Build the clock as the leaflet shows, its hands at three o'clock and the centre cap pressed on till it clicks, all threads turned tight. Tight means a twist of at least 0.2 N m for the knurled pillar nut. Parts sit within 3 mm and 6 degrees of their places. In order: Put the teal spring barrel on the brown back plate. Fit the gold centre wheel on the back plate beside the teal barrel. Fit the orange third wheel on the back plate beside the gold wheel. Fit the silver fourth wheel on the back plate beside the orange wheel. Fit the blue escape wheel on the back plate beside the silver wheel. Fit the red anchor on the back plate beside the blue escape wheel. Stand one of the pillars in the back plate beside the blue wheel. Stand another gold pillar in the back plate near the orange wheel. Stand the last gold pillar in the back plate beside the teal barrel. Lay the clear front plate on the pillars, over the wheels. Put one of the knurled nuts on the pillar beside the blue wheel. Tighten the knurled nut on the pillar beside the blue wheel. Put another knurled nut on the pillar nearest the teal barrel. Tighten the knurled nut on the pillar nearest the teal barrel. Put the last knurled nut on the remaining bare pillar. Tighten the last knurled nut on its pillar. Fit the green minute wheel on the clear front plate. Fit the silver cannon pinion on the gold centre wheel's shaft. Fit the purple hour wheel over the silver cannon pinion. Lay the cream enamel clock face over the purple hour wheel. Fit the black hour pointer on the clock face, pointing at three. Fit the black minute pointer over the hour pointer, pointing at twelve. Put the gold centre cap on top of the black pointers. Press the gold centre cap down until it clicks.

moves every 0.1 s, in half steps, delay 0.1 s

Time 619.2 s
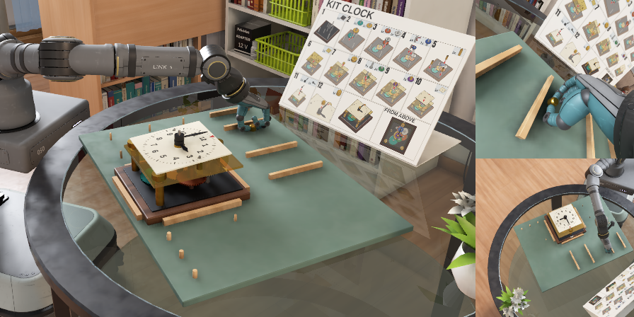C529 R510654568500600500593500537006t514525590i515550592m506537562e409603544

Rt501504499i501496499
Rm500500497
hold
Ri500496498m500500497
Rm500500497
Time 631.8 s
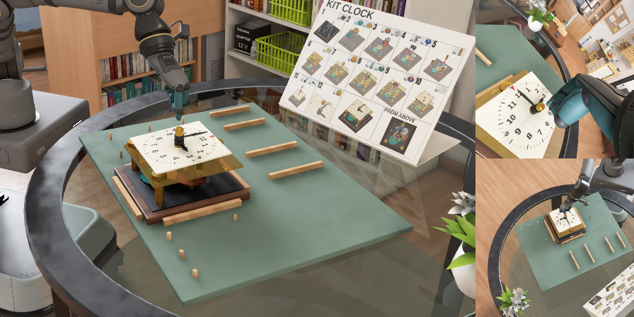C529 R471613504500600500550500413000t518537567i515540604m505537562e379569545

R451442535
R440428544i500501500
R433420550
R433420548
R442432542
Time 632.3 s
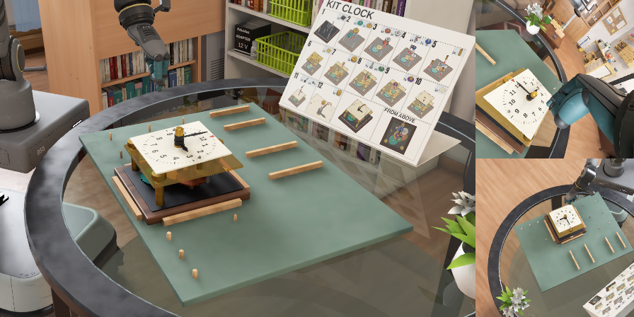C529 R460601511501600500550500413000t518537567i515540604m505537562e370562552

R455448534e469472560
R473470521
hold
hold
hold
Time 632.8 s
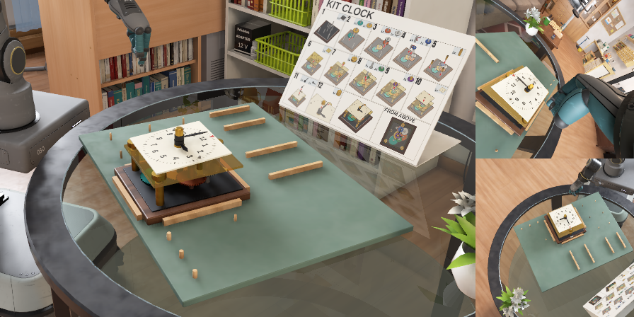C529 R453592517500600500550500413000t518537567i515540604m505537562e363556563

hold
Rt500500502i499502501m500500501
Rt499498515i499514504m500501510
Rt497484532i501530503m499511528
Rt496464535i503536501m499535540
Rt496456522i504535497m500546533
Ri505523496m501542515
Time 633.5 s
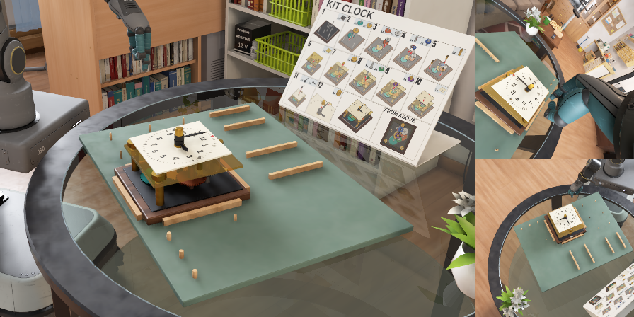C529 R453592517500600500550500413034t515517603i516572608m504555598e364556563

Rt499482498m502525502
Rt500492498m501511499
Rt500496499
hold
hold
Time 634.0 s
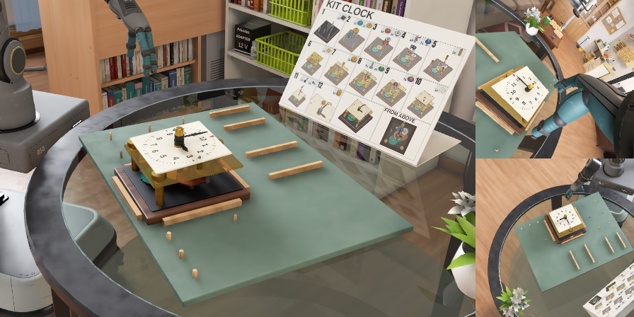C529 R453592517500600500550500413081t513490603i520589604m505589605e364556563

hold
hold
hold
hold
hold
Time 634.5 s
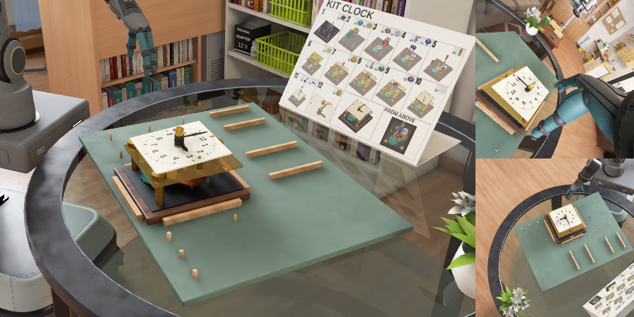C529 R453592517500600500550500413081t513489603i520589604m505589605e364556563

hold
hold
hold
hold
hold
